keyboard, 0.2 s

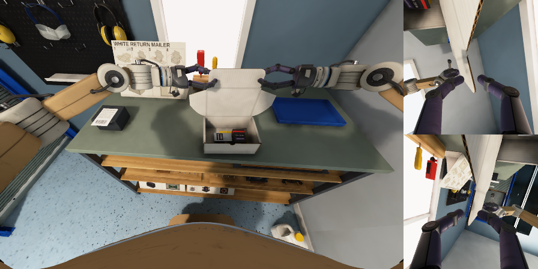R 219 250 460, -92 17 35, -32 20 -93, 26, tips 0 -22 146, 0 21 146. L 35 252 461, 93 18 33, -29 -20 94, 25, tips 0 21 146, 0 -20 146. Base. Head 0 52. Camera 531, 0 79 62, 100 0 0

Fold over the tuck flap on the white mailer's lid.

R> x5 thumb 0 5 0 index 0 -4 1 L> x5 thumb 0 -4 0 index 0 5 0
